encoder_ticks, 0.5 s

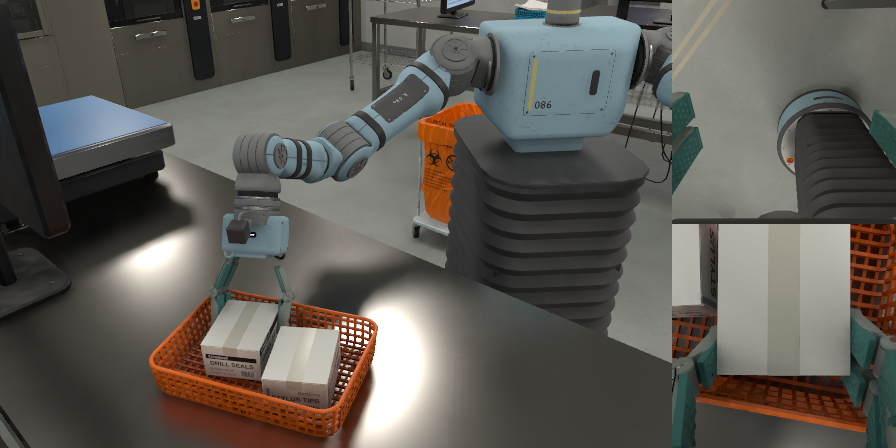R joints 49 49 57 -140 87 -13, 505 -573 39, 46 -9 -89, -21 -98 -1, 77. L joints 65 0 45 0 -110 0, 552 212 0, 0 0 -100, 0 -100 0, 120. Torso joints 306. Camera 1148 -455 529, -88 1 -47, 3 100 -3
2608,2608,2693,452,3033,1898,77,2789,2048,2556,2048,799,2047,120,306

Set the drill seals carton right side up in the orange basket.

2605,2608,2693,454,3031,1898,91,2789,2048,2557,2047,798,2047,120,306
